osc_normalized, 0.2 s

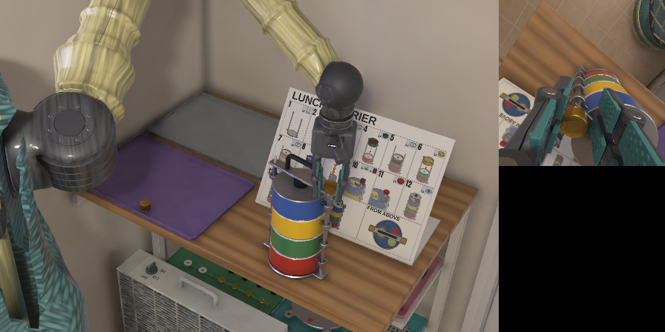R 172 -696 1127, 0 -1 -100, 42 91 -1, 30. Base. Camera -882 -269 1985, 79 -20 -59, -22 -97 2

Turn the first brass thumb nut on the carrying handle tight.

[-0.008, -0.042, 0.004, -0.006, -0.002, 0.589, 0.28, 0.000, 0.000, 0.000]
